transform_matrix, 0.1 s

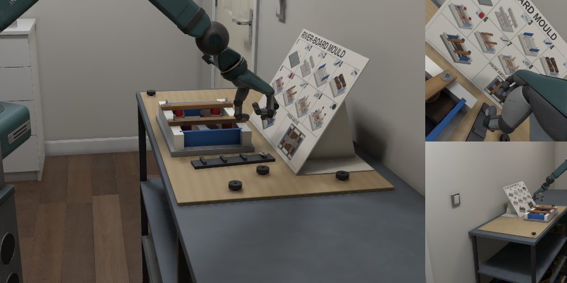R 286 -598 967, 0 1 -100, 33 -94 -1, 15, tips 18 26 107, 17 68 108, 7 44 74. Base. Camera -1094 -649 1405, 94 10 -34, 12 -99 2
matrix: 0.944 0.331 -0.001 0.286 0.331 -0.944 0.005 -0.598 0.000 -0.005 -1.000 0.967; gripper: 0.015; thumb: 0.018 0.026 0.107; index: 0.017 0.068 0.108; middle: 0.007 0.044 0.074
base: 0.000 0.000 0.000

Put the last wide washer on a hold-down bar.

matrix: 0.957 0.289 -0.001 0.265 0.289 -0.957 0.005 -0.616 0.000 -0.005 -1.000 0.939
